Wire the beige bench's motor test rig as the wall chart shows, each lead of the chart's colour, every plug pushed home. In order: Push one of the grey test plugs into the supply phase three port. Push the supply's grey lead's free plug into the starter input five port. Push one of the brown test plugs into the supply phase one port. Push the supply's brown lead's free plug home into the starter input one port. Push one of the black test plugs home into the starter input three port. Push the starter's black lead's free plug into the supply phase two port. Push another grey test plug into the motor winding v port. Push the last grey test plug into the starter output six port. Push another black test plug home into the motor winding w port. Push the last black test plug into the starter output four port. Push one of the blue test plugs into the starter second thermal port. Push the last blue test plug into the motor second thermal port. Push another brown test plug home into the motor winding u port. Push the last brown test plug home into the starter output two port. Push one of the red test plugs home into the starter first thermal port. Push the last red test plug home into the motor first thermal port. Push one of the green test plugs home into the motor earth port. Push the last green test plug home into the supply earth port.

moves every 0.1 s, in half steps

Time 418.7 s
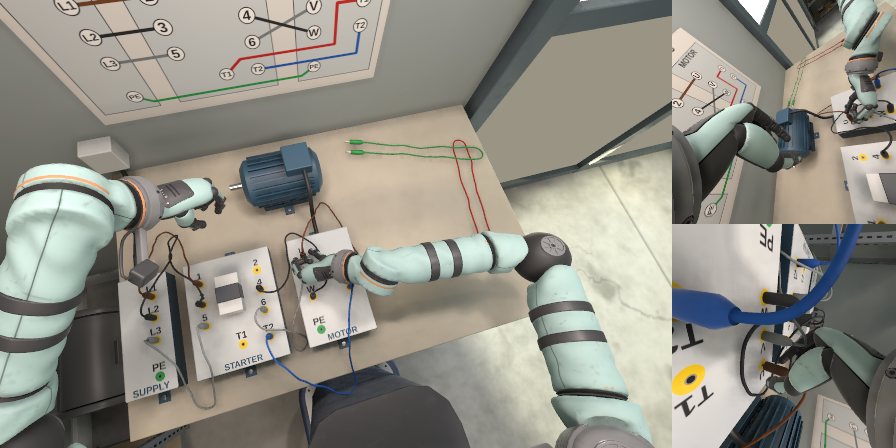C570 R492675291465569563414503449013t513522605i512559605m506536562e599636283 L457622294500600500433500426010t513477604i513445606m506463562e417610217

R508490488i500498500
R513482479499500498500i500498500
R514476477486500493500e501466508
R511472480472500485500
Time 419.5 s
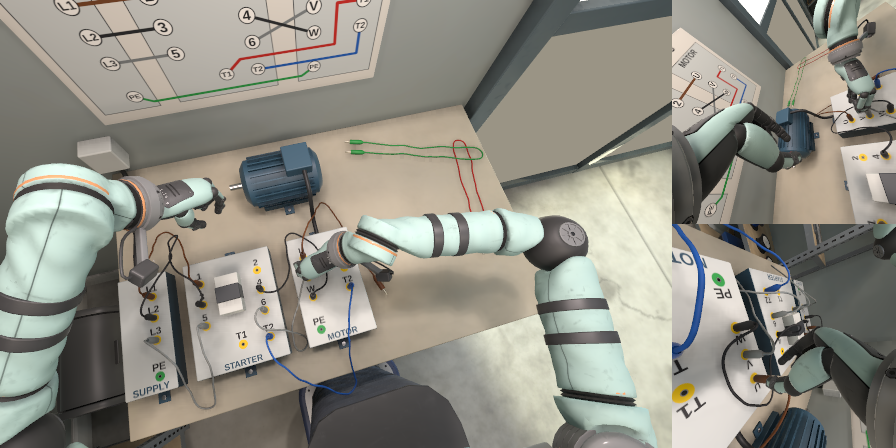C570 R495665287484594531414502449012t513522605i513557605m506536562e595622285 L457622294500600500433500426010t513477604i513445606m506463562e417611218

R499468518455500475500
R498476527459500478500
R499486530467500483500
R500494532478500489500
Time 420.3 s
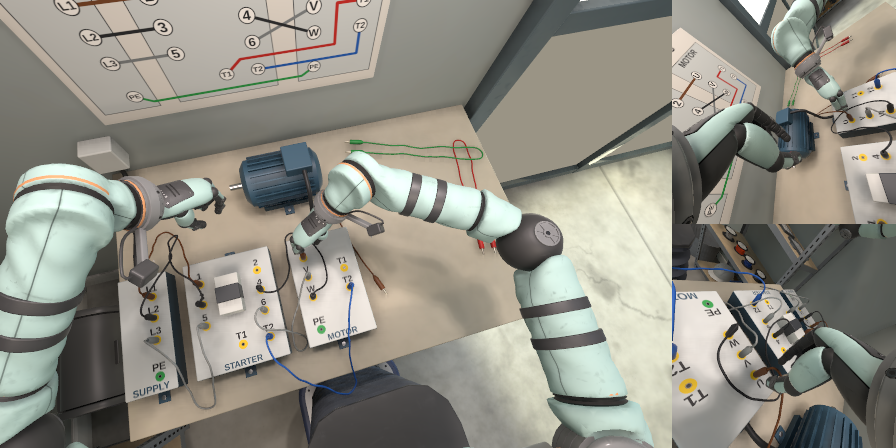C570 R495661294499600500415500448012t513522605i513557605m506536562e582618284 L457622294500600500433500426010t513477604i513445606m506463562e417611217

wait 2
Rt504502500i500503501m499500501
Rt524513497i499518500m499500512
Rt540529487i502542493m497524538
Rt540543473i505552482m497568538
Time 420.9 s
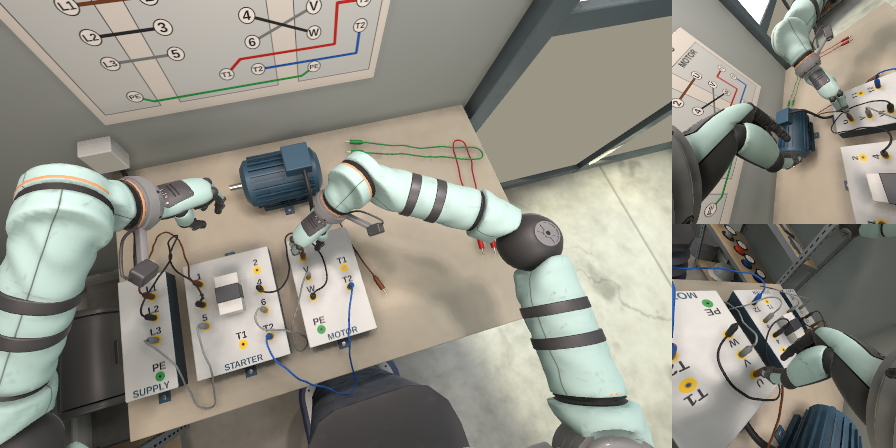C570 R495661294499600500415500448011t534531603i512574606m505537576e582618284 L457622294500600500433500426010t513477604i513445606m506463562e417611217

Rt519550463i509543479m498586515
Rt498542467i508526482m501570491
Ri506512490
Rt492511490i503498501m501508493
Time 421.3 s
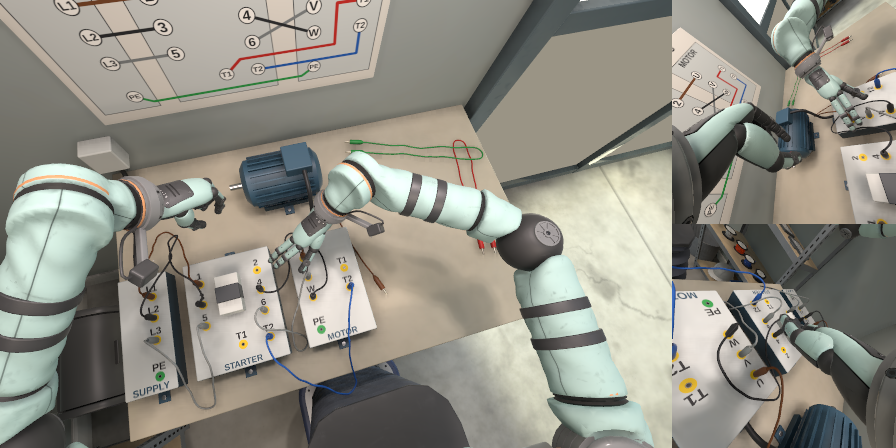C570 R495661294499600500415500448025t553583565i521618584m503622592e582618284 L457622294500600500433500426010t513477604i513445606m506463562e417611217

Rt499497504i499462516m500480511
Rt498486514i496426502m500433510
Rt490476520i495426471m501413478
Rt481476517i497452457m501432455
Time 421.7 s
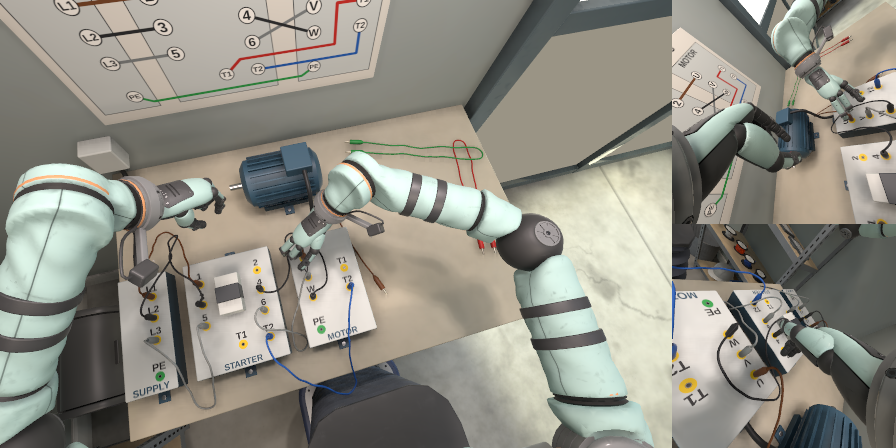C570 R495661294499600500415500448000t547574576i519550589m504563602e582618284 L457622294500600500433500426010t513477604i513445606m506463562e417611217

Rt483482510m501470455
hold
Rt495496502i500500495
Rt498497501i500501496m500501495
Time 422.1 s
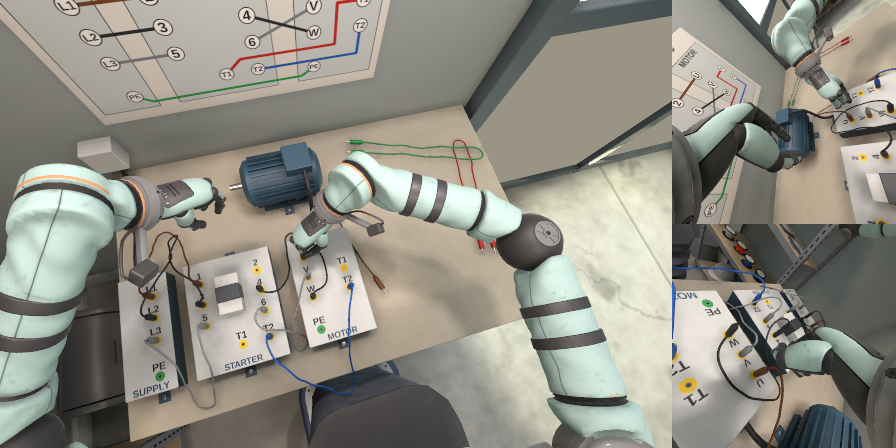C570 R495661294499600500415500448000t530557585i517535557m505533558e582618284 L457622294500600500433500426010t513477604i513445606m506463562e417611217

R504510498
R504532498i500500498
R503544497499500498500t501499500
R501546497t499500500
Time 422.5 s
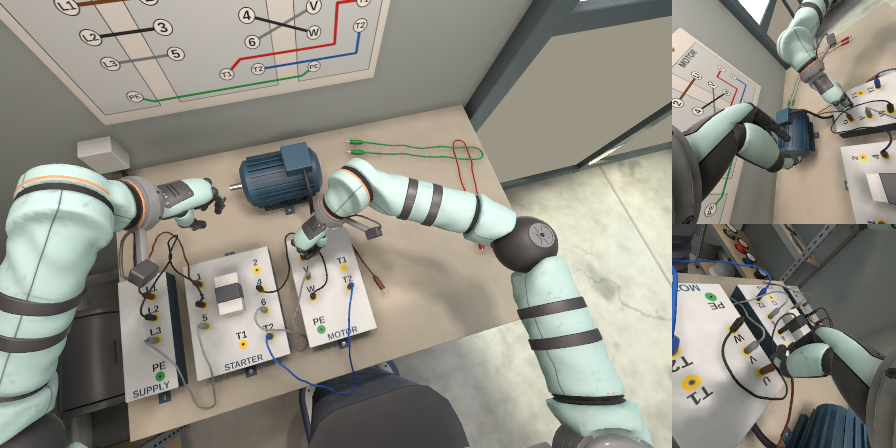C570 R495667294500600500415500448000t530555586i517535553m505534554e582622284 L457622294500600500433500426010t513477604i513445606m506463562e417611217

R501540497
R503534497
R503526497
R503520497
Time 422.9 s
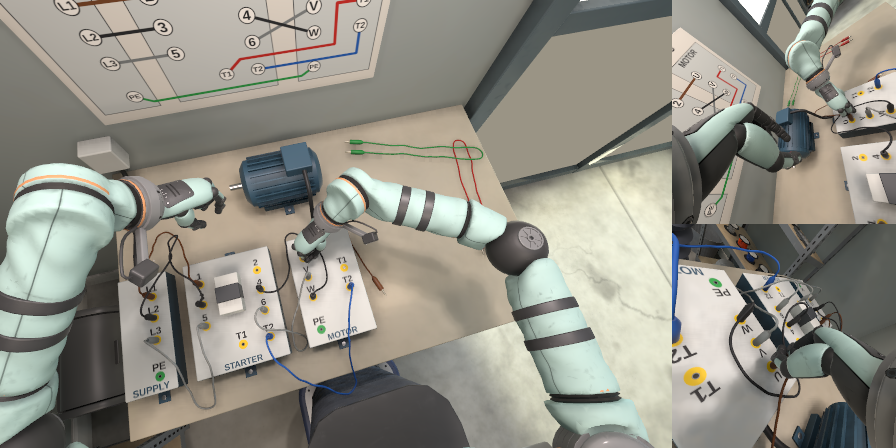C570 R495675294500600500415500448000t529555586i517535553m505533553e582626284 L457622294500600500433500426010t513477604i513445606m506463562e417611217

R504518494
R504518494
R504518494
R504520494m500501502
